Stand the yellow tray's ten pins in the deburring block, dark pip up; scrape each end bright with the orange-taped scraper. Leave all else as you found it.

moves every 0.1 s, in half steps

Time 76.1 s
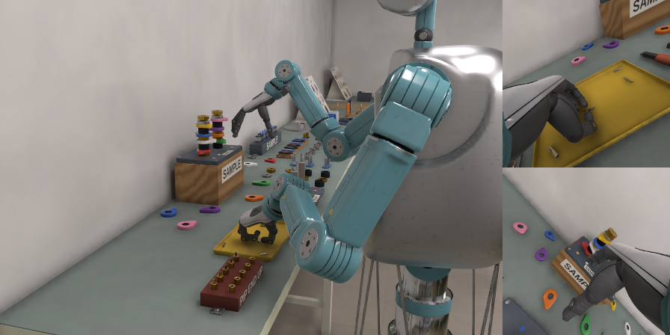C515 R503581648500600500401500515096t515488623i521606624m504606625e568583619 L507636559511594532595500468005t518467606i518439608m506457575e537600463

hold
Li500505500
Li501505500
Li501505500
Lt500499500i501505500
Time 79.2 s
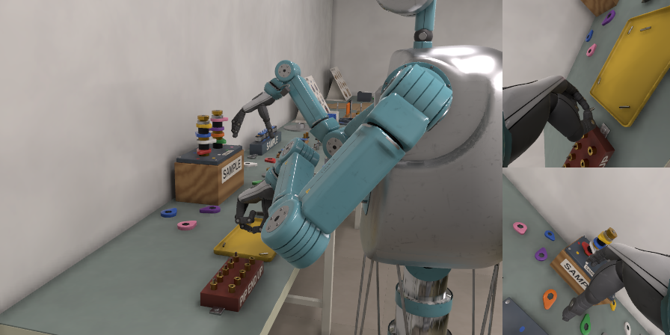C515 R503581648500600500401500515096t515488623i521606624m504606625e568583619 L501618528484596476584501446000t518463606i519447608m506456567e521588455

L485486402463516524500
L484488401464516525500e488464434
L483492399464516528500e495462429
L483496399462516530500e503462426
L485502402462518532500e513464426
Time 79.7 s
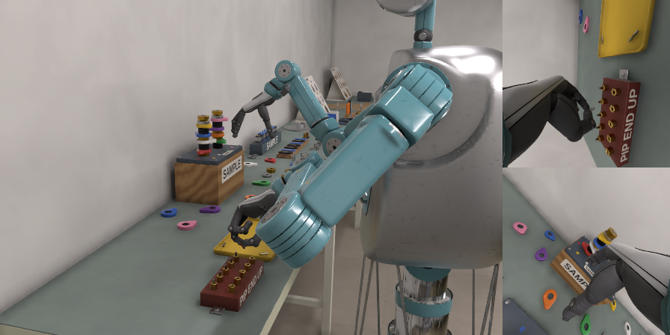C515 R502581648500600500401500515096t515488623i521606624m504606625e568583619 L496615501457576451575500434000t518463606i519447608m506456567e520579436

L486508407462520535500e519466429
L490516420463518537500
L491520437467516536500
L495522457475514529500
L496522474483510520500
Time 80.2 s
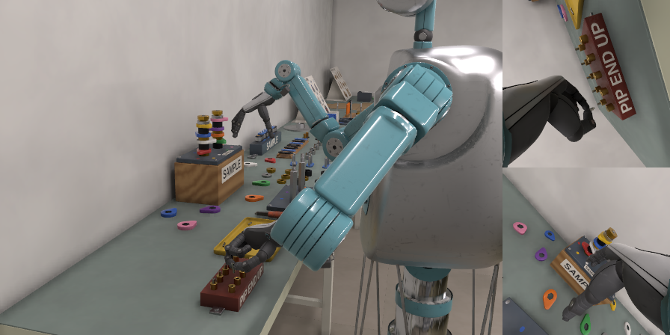C515 R503581648500600500401500515096t515488623i521606624m504606625e568583619 L492617481430542442563500423000t518463606i519447608m506456567e525574423

L498520486491506511500
L498516494497502505500
L499508498
L500504500500500500500
hold
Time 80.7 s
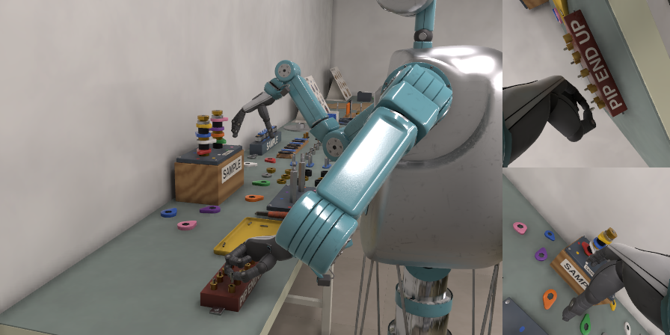C515 R503581648500600500401500515096t515488623i521606624m504606625e568583619 L491620479426535443561500421000t518463606i519447608m506456567e526575422

L500500500
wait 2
L500506500
L500510500
L500510500
L500508500
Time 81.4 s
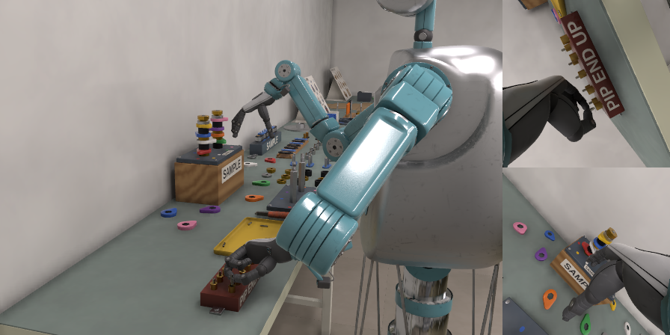C515 R503581648500600500401500515096t515488623i521606624m504606625e568583619 L491622479426535443561500421000t518463606i519447608m506456567e526575423

L500508500
L500508500
L500506500
L501506502
hold
